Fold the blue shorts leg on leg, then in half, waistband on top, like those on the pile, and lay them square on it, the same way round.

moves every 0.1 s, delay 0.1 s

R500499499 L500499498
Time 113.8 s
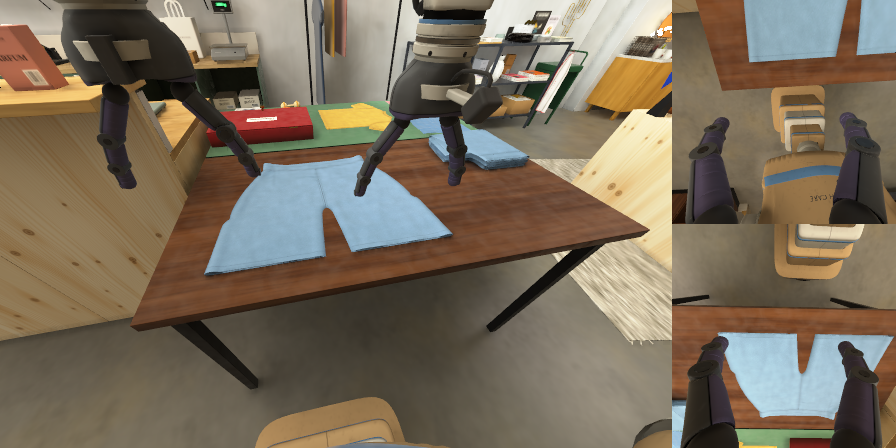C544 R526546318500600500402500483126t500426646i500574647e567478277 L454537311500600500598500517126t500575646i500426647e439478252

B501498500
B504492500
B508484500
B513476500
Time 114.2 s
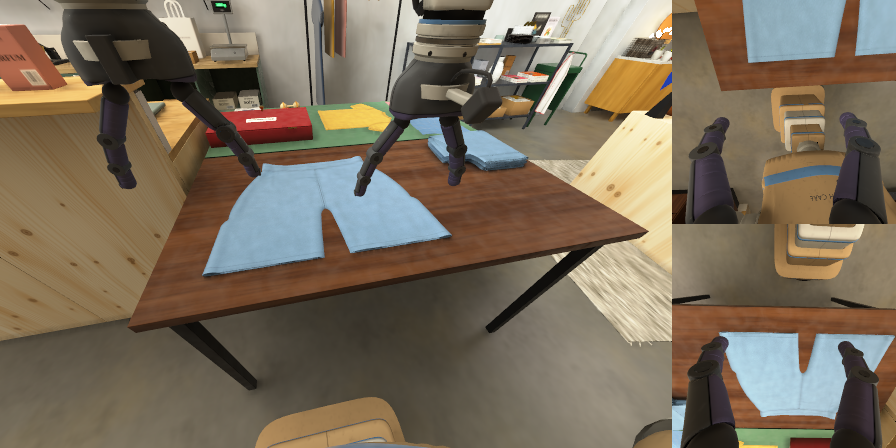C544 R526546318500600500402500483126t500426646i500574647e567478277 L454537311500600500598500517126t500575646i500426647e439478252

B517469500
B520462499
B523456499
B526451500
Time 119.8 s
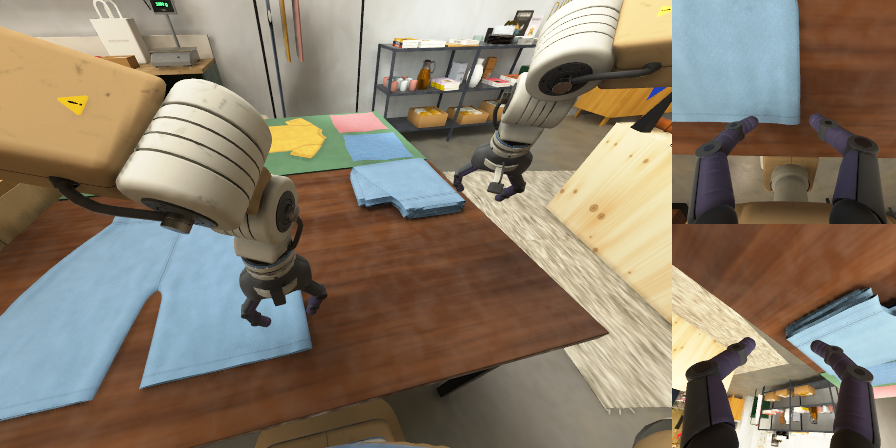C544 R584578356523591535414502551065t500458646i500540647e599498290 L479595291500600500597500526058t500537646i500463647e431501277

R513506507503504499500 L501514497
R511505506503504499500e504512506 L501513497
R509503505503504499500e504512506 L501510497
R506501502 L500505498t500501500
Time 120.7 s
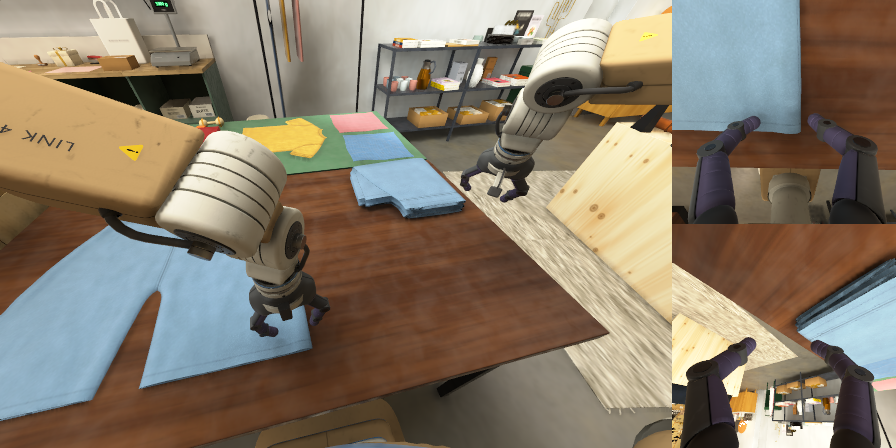C544 R591581360527588538418500557064t500459646i500540646e602503292 L480602290500600500597500526056t500536646i500464646e433506280

hold
R498497498
hold
R499497498
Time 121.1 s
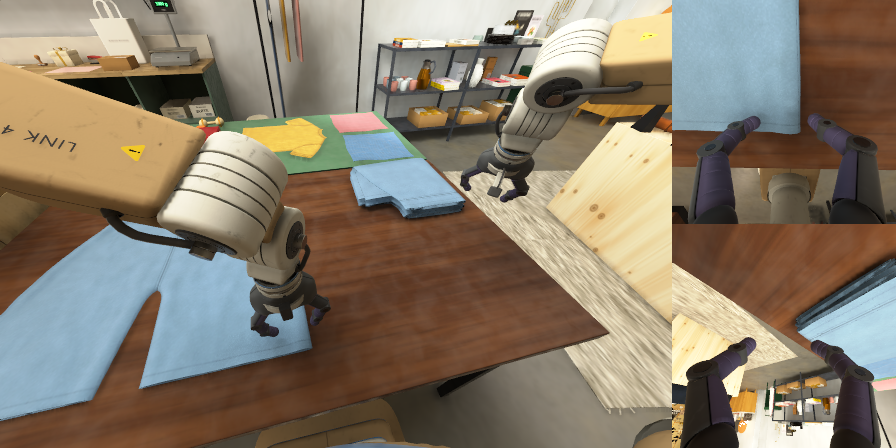C544 R591581360527588538418500557064t500459646i500540646e602503292 L480602290500600500597500526056t500536646i500464646e433506280

hold
hold
L499500499
L499502499
L499504498
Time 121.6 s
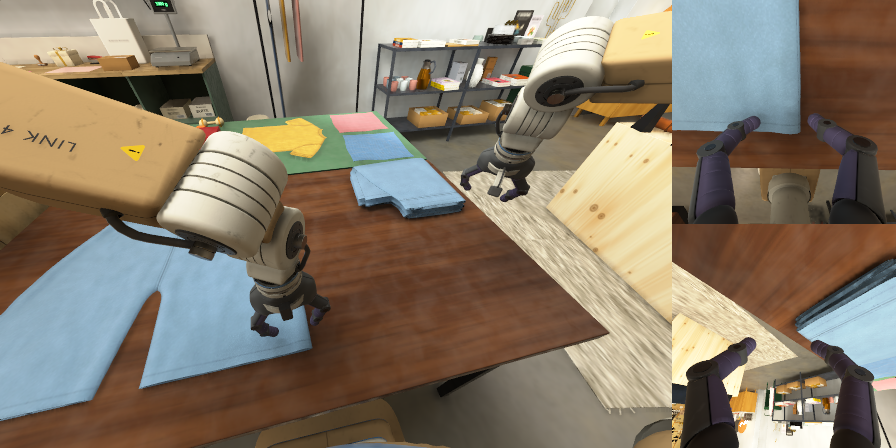C544 R591580360527588538418500557064t500459646i500540646e602503292 L480602290500600500597500526056t500536646i500464646e433506280

L499505498
L499505499
L499505499500499500500
L499504499
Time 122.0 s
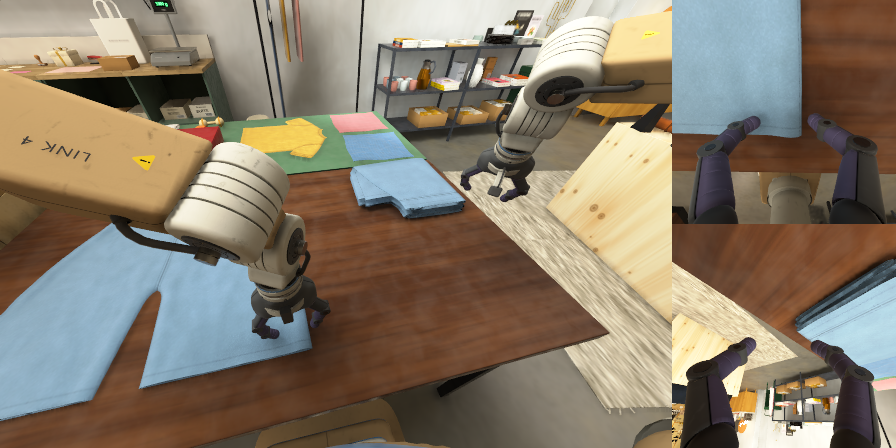C544 R591581360527588538418500557064t500459646i500540646e602503292 L480605290500600500597500526056t500536646i500464646e433508281

L500504499
L500504499
L499504499
L499504499
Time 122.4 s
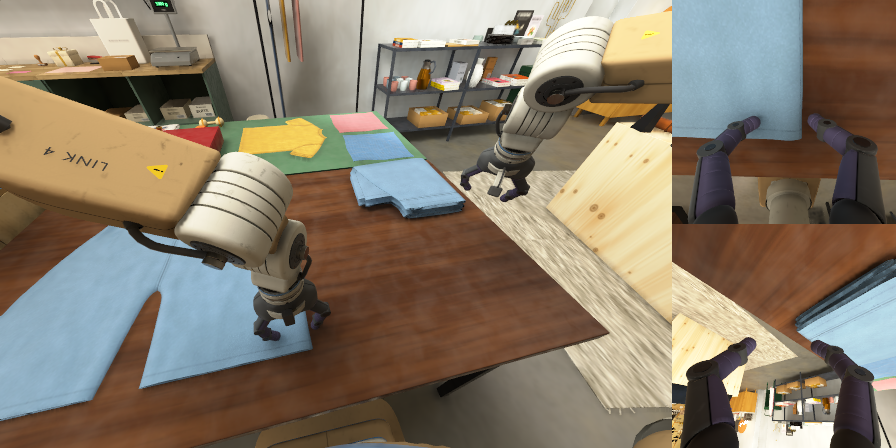C544 R591581360527588538418500557064t500459646i500540646e602503292 L480607290500600500596501527056t500536646i500464646e434510281

L499504498
L499504498
L499498499
hold
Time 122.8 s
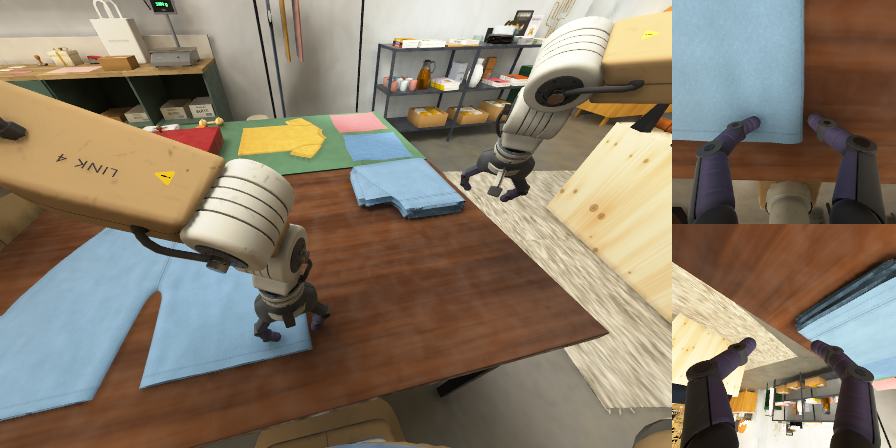C544 R591581360527588538418500557064t500459646i500540646e602503292 L480609290499600500596501527056t500536646i500464645e434511282

Li500500501
hold
hold
hold
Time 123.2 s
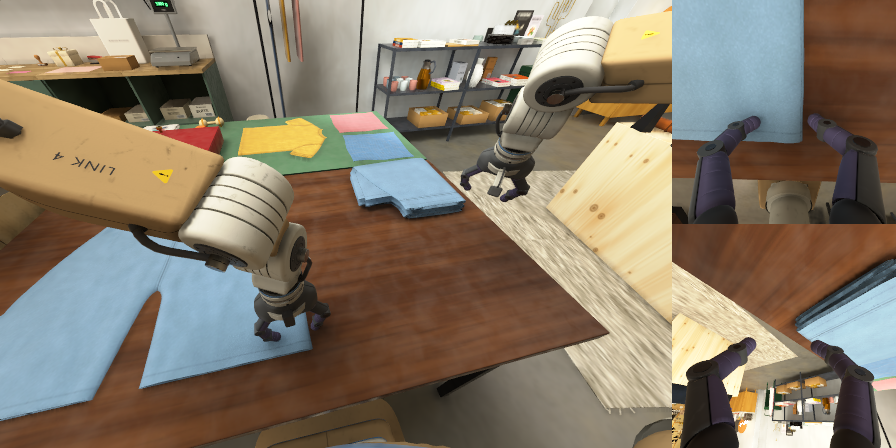C544 R591580360527588538418500557064t500459646i500540646e602503292 L480608290499600500596501527056t500537646i500464647e434510282

L500500498
hold
L499500499
L499501499
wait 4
Lt500497500i500504500
L498501498t500492499i500512498
L497501498t500496499i500506499
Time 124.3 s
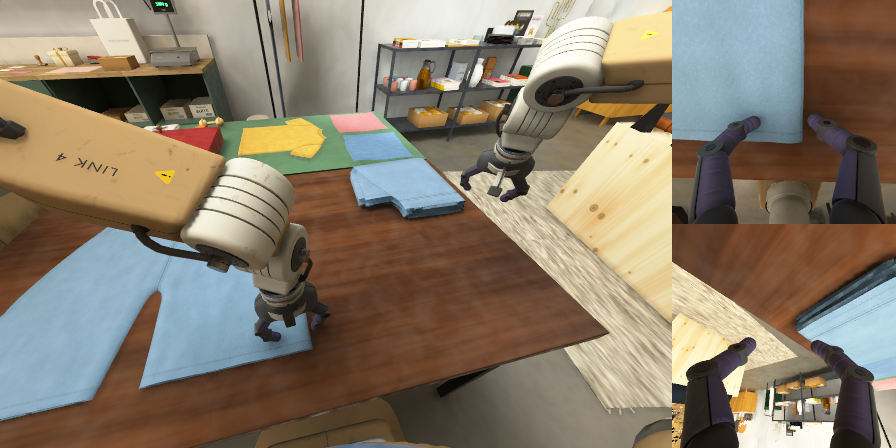C544 R591581360527588538418500557064t500459646i500540646e602503292 L480608290499600500596501527055t500536646i500464646e434510282

L497500498t500486497i500521495
L498500498t500498500i500502500
L498500498t500492499i500511499
L497500499t500487497i500517496
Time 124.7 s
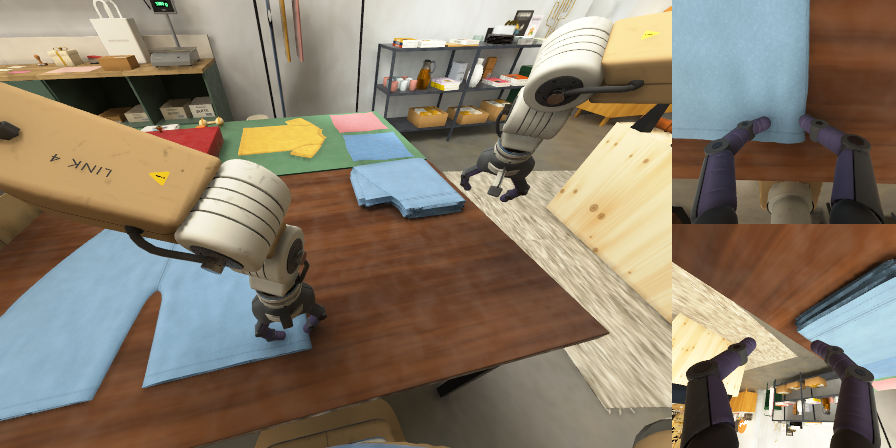C544 R591581360527588538418500557064t500459646i500540646e602503292 L479609290499600500596501526030t500525644i500478644e433511282

L497500499t500489498i500513497
L497500498t500492499i500510498
L497500498t500497501i500502501
L497501498t500498501i500501502
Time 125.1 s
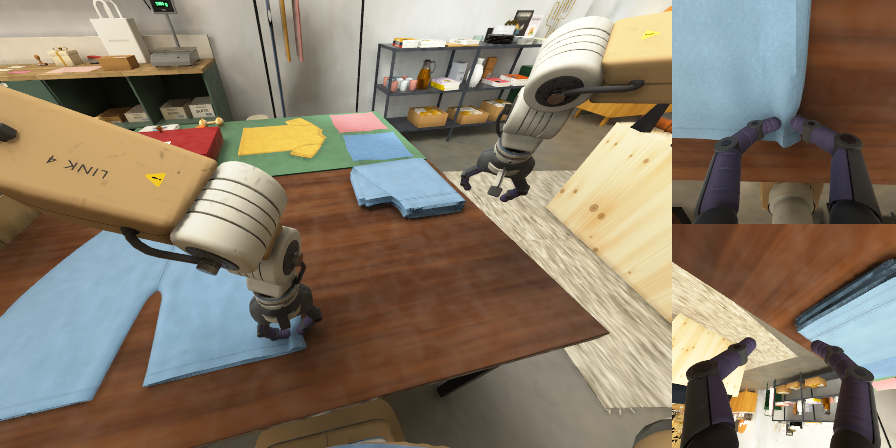C544 R591580360527588538418500557064t500459646i500540646e602503292 L478609289500600500596500527010t500515643i500489642e432511282

L497501498t500503502i500495503
L497501498t500507502i500491503
L496501498t500507502i500489503
L496501498t500504502i500491503
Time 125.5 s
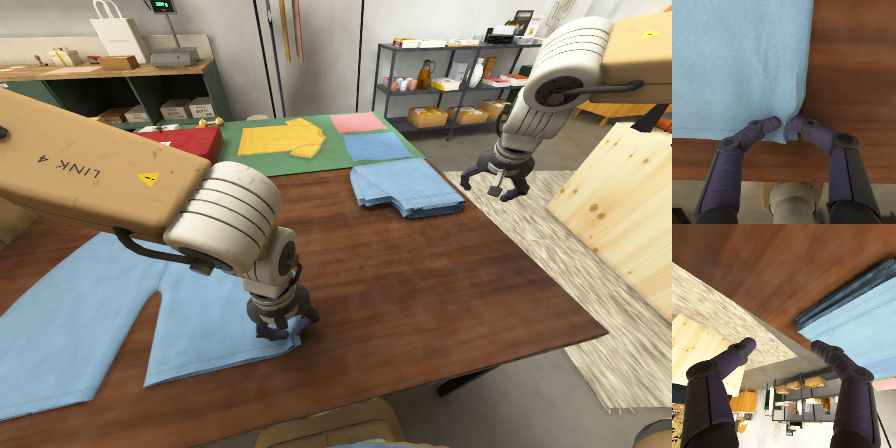C544 R591581360527588538418500557064t500459646i500540646e602503292 L478609289500600500596500527010t500516644i500489644e431511282

L497501498t500503503i500491504
L497501498t500499500i500500501
L496502498t500488495i500517494
L496502498500500500500t500477489i500531484
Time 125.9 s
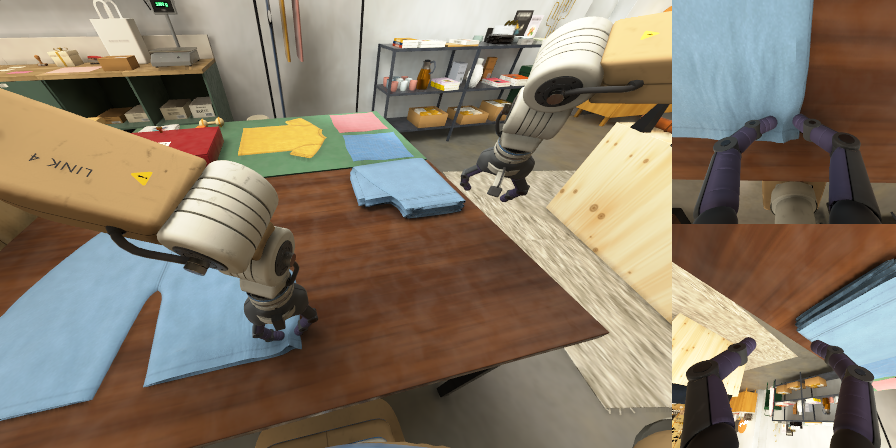C544 R591581360527588538418500557064t500459646i500540646e602503292 L477609289500600500596500527017t500519646i500485645e430510282

L497500498t500473486i500535478
L497499498t500476487i500531479
L497500498
L497500498t500476486i500533478
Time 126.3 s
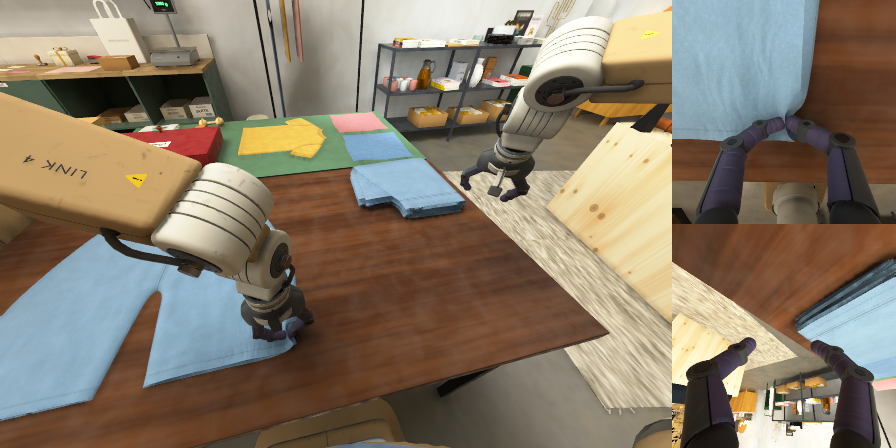C544 R591580360527588538418500557064t500459646i500540646e602503292 L476609289500600500596500526000t500510643i500494642e429511282

L497501498
L497501498
L497501498
L497501498i500533477
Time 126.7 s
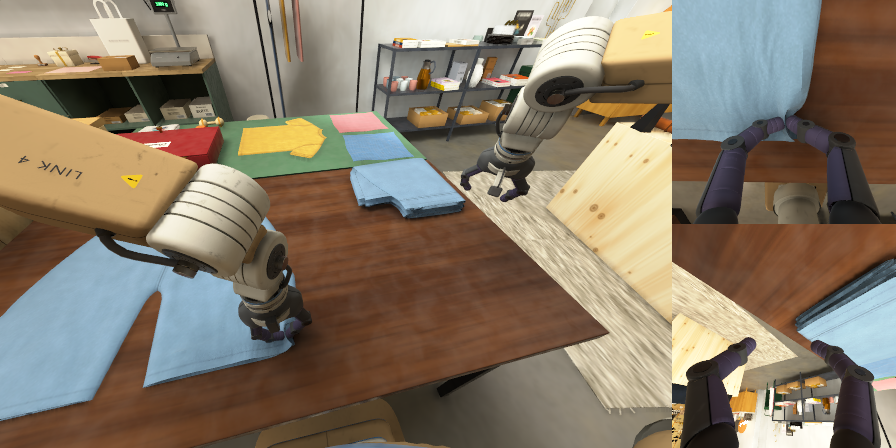C544 R591581360527588538418500557064t500459646i500540646e602503292 L475609289500600500596500527000t500510643i500494642e428511282

hold
hold
hold
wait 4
L497497498500500499500
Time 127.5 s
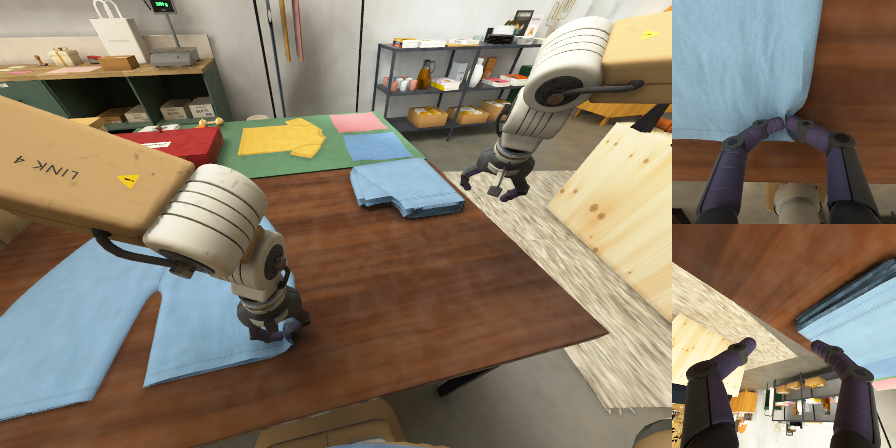C544 R591581360527588538418500557064t500459646i500540646e602503292 L475609288500600500596500527000t500510643i500494642e428511282

L495493498501500497500
L495489499502500496500
L495487499501500495500
L494487498501501495500
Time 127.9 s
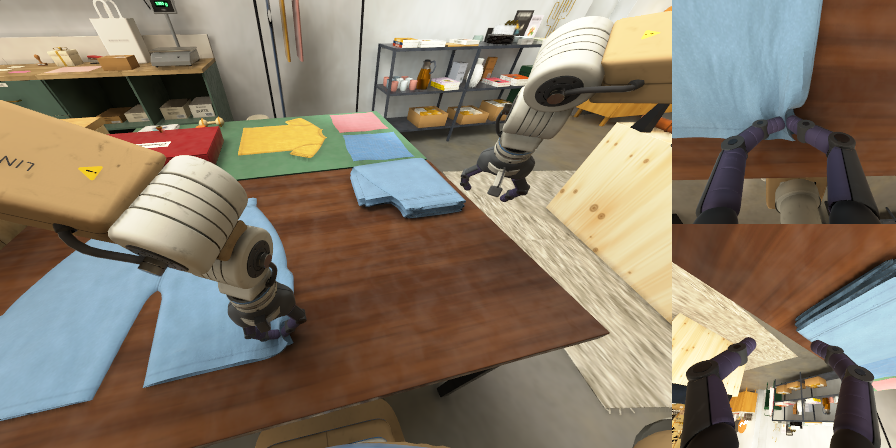C544 R591580360527588538418500557064t500459646i500540646e602503292 L473606288505600502596495526000t500510643i500495642e424509281

L493487498502501495500
L492488499502500494500
L491488499502500492500
L490488498502501491500
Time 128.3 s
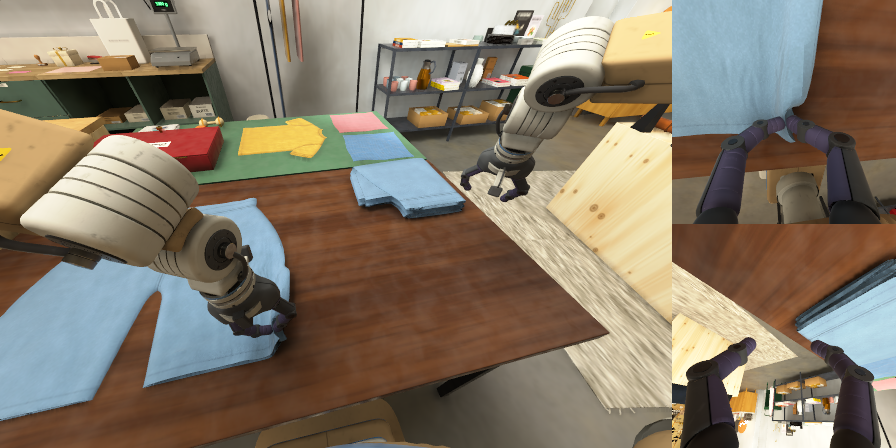C544 R591580360527588538418500557064t500459646i500540646e602503292 L470601288514599504596486526000t500510643i500495642e414507279

L489489498502501491500
L488489498502501490500
L486490497502501490500
L486491497503501490500
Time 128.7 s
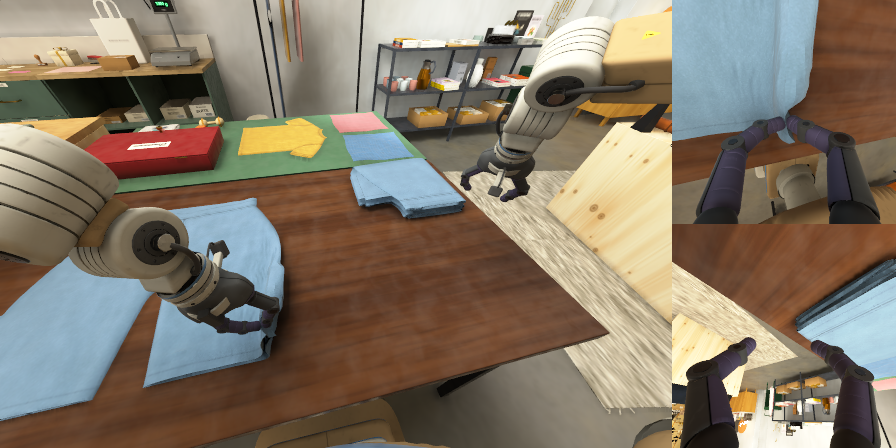C544 R591581360527588538418500557064t500459646i500540646e602503292 L466596288528596507593471524000t500510643i500495642e399508273

L485491498503501489500
L485491497503501489500
L485493497502501490500t500475485
L485494497502501490500
